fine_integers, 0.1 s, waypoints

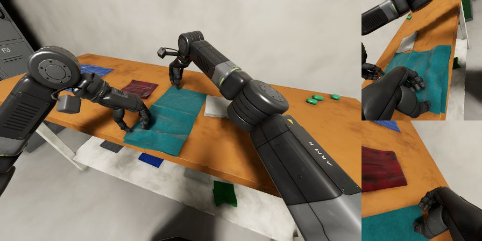R 783 -95 917, 0 0 -100, 97 25 0, 32, tips 15 23 124, 21 71 125, 4 70 125, -13 71 121, -28 73 109. L 501 72 916, 0 0 -100, -26 97 0, 32, tips 15 -23 124, 21 -70 125, 4 -70 125, -12 -71 122, -27 -73 109. Head -10 30. Camera 206 -15 1212, 71 -15 -69, -16 -99 4
78258,-9499,91665,19251,24810,-12,3223,1481,2301,12438,2098,7065,12498,409,6983,12511,-1277,7079,12142,-2786,7303,10946,50093,7216,91587,-4093,31138,42,3173,1523,-2346,12450,2092,-6995,12514,412,-7041,12489,-1242,-7109,12165,-2743,-7304,10923,-1707,5192

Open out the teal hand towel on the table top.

78264,-9545,90488,19290,24796,25,3195,1481,2303,12403,2095,6998,12514,409,7000,12517,-1280,7170,12145,-2779,7287,10946,49892,7172,90473,-4090,31148,22,3226,1528,-2310,12502,2091,-7050,12484,413,-6996,12537,-1244,-7127,12163,-2736,-7289,10922,-1732,5194
